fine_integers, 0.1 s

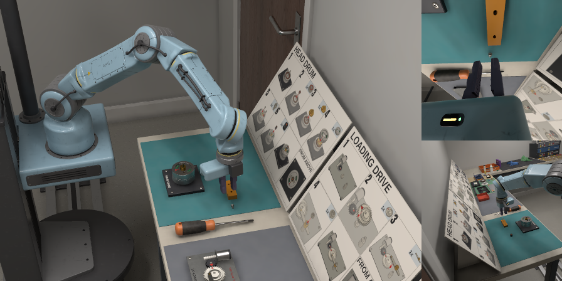R 460 -488 861, 3 -5 -100, 98 20 2, 18. Base. Camera 118 -1781 2006, 17 78 -60, 97 -23 -2
45964,-48830,86055,19541,23873,-239,1786,0,0,0

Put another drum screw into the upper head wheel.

46624,-49832,84446,21477,21463,-1299,1786,0,-16,0
